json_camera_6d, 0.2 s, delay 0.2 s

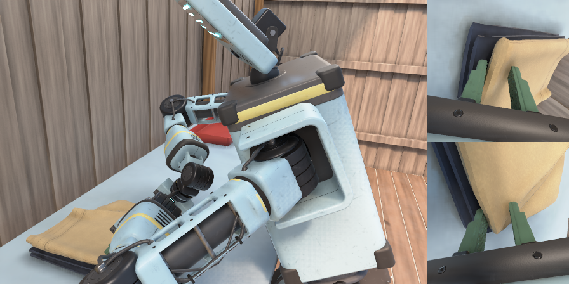R -176 226 1057, -63 62 46, -70 -72 2, 30. L -250 289 879, -63 62 46, -69 -73 4, 30. Base. Camera 636, 4 -94 -34
{"right": {"position": [-0.176, 0.226, 1.057], "rotation": [-0.345, 0.309, -0.886, -0.696, -0.718, 0.020], "gripper": 0.030}, "left": {"position": [-0.250, 0.289, 0.879], "rotation": [-0.358, 0.295, -0.886, -0.686, -0.727, 0.036], "gripper": 0.030}, "base": [0.000, 0.000, 0.000]}

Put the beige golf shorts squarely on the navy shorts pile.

{"right": {"position": [-0.164, 0.219, 1.050], "rotation": [-0.346, 0.309, -0.886, -0.696, -0.718, 0.021], "gripper": 0.038}, "left": {"position": [-0.238, 0.283, 0.872], "rotation": [-0.359, 0.297, -0.885, -0.692, -0.721, 0.038], "gripper": 0.039}, "base": [0.000, 0.000, 0.000]}
